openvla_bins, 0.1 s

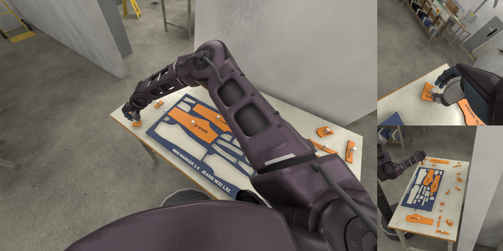R -247 -31 617, 0 53 85, -96 -23 15, 18, tips 13 24 104, 20 54 105, 5 55 105, -8 34 55, -18 33 50. Base. Camera 1345, 0 -53 -85

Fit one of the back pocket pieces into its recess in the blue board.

128 131 132 128 128 128 33 128 130 128 128 125 128 128 125 128 128 128 128 128 128 128 128 128 128
